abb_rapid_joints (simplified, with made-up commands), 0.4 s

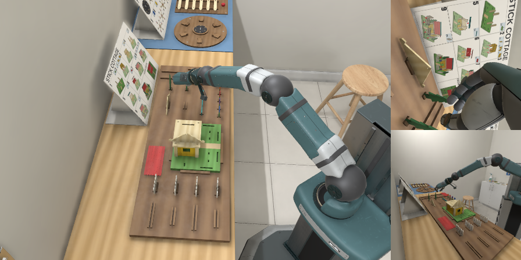R joints 83 58 64 4 -57, 142 -794 160, -44 -51 -74, 76 -65 -1, 16, tips 15 31 124, 21 62 125, 5 62 125. Torso joints 629. Base. Camera 759 249 1258, -35 -54 -76, -84 54 1
MoveAbsJ [82.6,57.9,64.1,4.4,-57.0], v10, fine, tool0;
g_MoveTo 16.1;
Set_thumb [15.1,31.1,124.4];
Set_index [21.5,62.3,125.0];
Set_middle [4.6,62.1,125.2];
Set_torso [628.9];
Set_base [0.0,0.0,0.0];

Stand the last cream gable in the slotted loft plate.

MoveAbsJ [78.6,70.9,46.3,8.6,-57.0], v300, fine, tool0;
g_MoveTo 16.7;
Set_thumb [15.1,30.6,124.5];
Set_middle [4.7,62.2,125.1];
